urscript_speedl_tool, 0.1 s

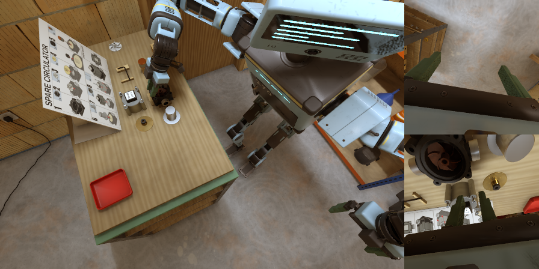R -189 706 517, -38 90 -20, 44 -1 -90, 27. L 420 606 2, 0 100 0, 59 0 -81, 110. Base. Camera 838, 2 91 41, 100 -3 0

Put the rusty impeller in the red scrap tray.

speedl(in_tool([0.153, -0.097, 0.011, -0.02, -0.57, 0.02]), a=5) # right
rq_move(191) # right
speedl(in_tool([0.000, 0.000, 0.000, 0.00, 0.00, 0.00]), a=5) # left
rq_move(0) # left
set_base([0.000, 0.000, 0.00])
